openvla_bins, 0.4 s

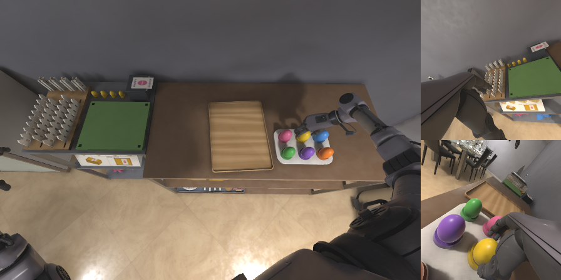R 471 -29 865, 0 38 92, -100 -1 1, 59, tips 15 10 124, 24 84 126, 5 83 125, -11 40 65, -27 38 59. L -583 80 492, 0 38 92, 49 81 -33, 96, tips 15 12 123, 26 -105 124, 5 -106 125, -16 -106 122, -40 -102 103. Camera 851, 0 -38 -92

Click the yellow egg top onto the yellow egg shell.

129 121 111 128 128 128 156 128 128 128 128 128 128 128 128 128 128 128 128 128 128 128 128 128 128 128 128 128 255 128 128 128 128 128 128 128 128 128 128 128 128 128 128 128
